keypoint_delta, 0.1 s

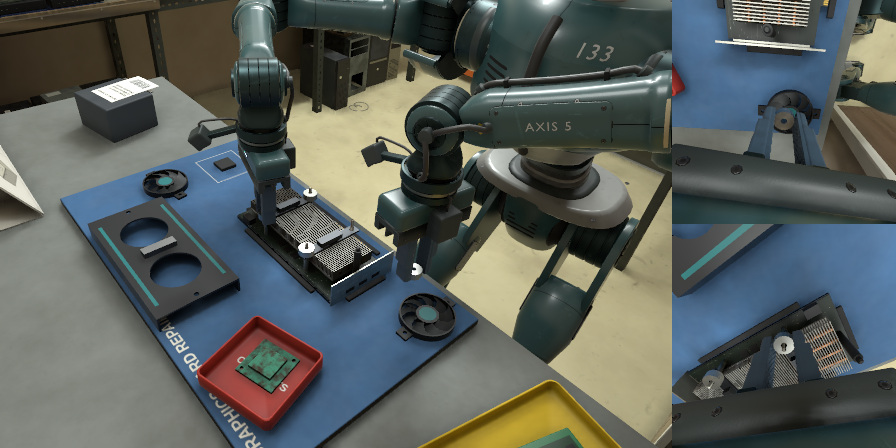R -85 478 620, 0 100 0, -39 0 92, 22. L 124 447 474, 1 100 0, 85 -1 52, 21. Base. Camera 544, 3 63 78, 100 -5 0

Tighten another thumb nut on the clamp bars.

R499500500481500520519499483 L500500500482499490518499512 B500500500
